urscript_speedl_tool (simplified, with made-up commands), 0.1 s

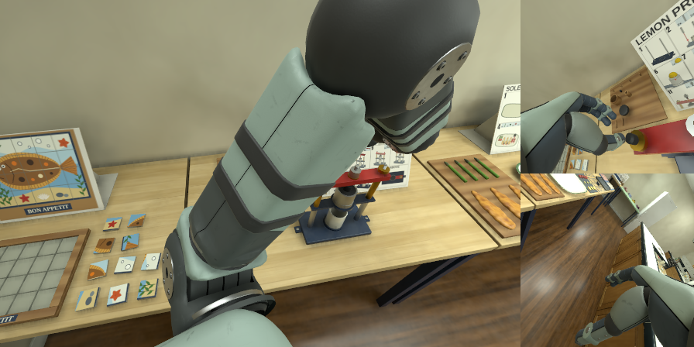R 447 370 -117, 0 100 0, 100 0 0, 81, tips 13 -8 103, 20 86 105, 5 88 106, -9 34 55. L 157 392 416, -4 100 2, 64 4 -77, 22, tips 13 -22 105, 20 -57 105, 6 -57 105, -9 -34 55. Base. Head 65 46. Camera 1553, 0 72 69, 100 0 0

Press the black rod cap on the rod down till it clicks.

right: speedl(in_tool([0.005, 0.001, 0.000, 0.00, 0.00, 0.00]), a=5)
right: rq_move(0)
right: set_thumb([0.000, 0.000, 0.000])
right: set_index([0.000, 0.000, 0.000])
right: set_middle([0.000, 0.000, 0.000])
right: set_ring([0.000, 0.000, 0.000])
left: speedl(in_tool([0.003, -0.002, 0.032, 0.00, 0.00, 0.00]), a=5)
left: rq_move(185)
left: set_thumb([0.000, 0.000, 0.000])
left: set_index([0.000, 0.000, 0.000])
left: set_middle([0.000, 0.000, 0.000])
left: set_ring([0.000, 0.000, 0.000])
set_base([0.000, 0.000, 0.00])
set_head([0.00, 0.00])
